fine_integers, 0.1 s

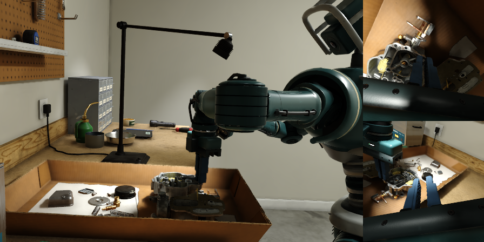R 409 223 176, 6 98 -21, 91 3 42, 12. L 291 346 82, 0 0 -100, -93 36 0, 6. Camera -231 1007 368, 67 -73 -16, -73 -68 6
40864,22302,17607,-11454,-16939,-14221,1234,29103,34584,8165,-17799,25873,27,642

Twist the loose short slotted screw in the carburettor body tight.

40866,22309,17620,-11455,-16939,-14220,1234,29108,34586,8068,-11138,29359,22,581
